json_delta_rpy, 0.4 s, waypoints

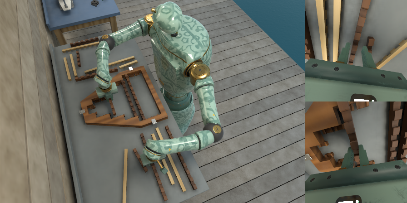R 536 8 70, 0 -3 -100, -98 18 0, 15. L 510 457 62, 1 0 -100, 98 -19 1, 32. Base. Camera 653 669 1080, -28 -44 -86, -85 52 1

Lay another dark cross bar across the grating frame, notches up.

{"right": {"position": {"x": 0.3, "y": 2.5, "z": -10.1}, "rotation": {"roll": 0.0, "pitch": -0.1, "yaw": -0.1}, "grip": 0.00}, "left": {"position": {"x": 0.0, "y": 1.7, "z": -10.3}}}
